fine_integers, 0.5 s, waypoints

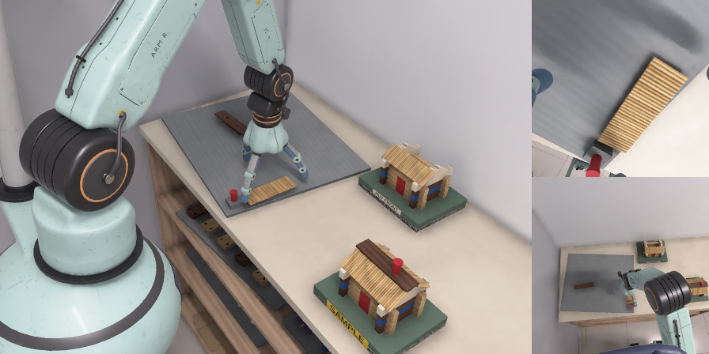R 400 143 48, 0 5 -100, -3 -100 -5, 142, tips 0 -76 147, 78 45 143, -78 45 143. Base. Camera -150 -672 828, 44 65 -63, 83 -56 0
40037,14287,4796,-30883,442,34,14210,0,-7578,14679,7800,4518,14259,-7828,4499,14290,0,0,0

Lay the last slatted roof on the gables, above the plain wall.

40616,14754,2199,-30880,435,33,14210,0,-7578,14637,7881,4492,14240,-7817,4501,14297,1,0,0
